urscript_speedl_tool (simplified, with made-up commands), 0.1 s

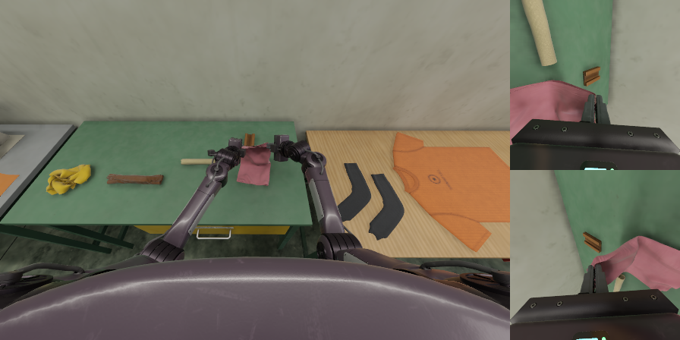R 69 615 547, -46 60 65, 0 74 -67, 2. L -70 617 545, 17 57 80, 12 -82 56, 3. Base. Head 0 56. Camera 1642, 0 83 55, 100 0 0

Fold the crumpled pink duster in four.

right: speedl(in_tool([-0.003, 0.001, -0.005, 0.00, 0.00, 0.00]), a=5)
right: rq_move(250)
left: speedl(in_tool([0.000, 0.000, -0.006, 0.00, 0.00, 0.00]), a=5)
left: rq_move(254)
set_base([0.000, 0.000, 0.00])
set_head([0.00, 0.00])
